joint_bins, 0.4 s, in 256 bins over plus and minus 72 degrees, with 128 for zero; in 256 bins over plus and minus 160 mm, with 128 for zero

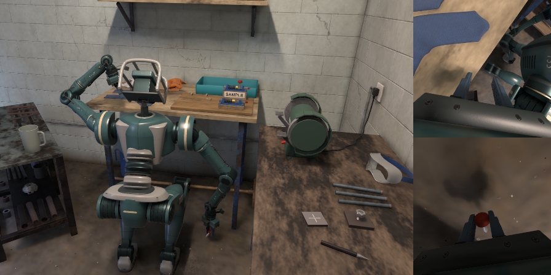R joints -4 44 -67 70 -154 29 89, 134 -340 79, 0 -1 -100, -63 -78 0, 28. L joints 121 57 -63 108 -46 113 1, 298 214 901, 6 -30 -95, -95 -31 4, 44. Torso joints 17. Base. Camera -1373 -442 1424, 91 8 -41, 10 -99 2

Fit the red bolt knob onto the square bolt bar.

127 129 129 131 126 130 130 0 128 128 128 128 128 128 128 103 128 128 128 128
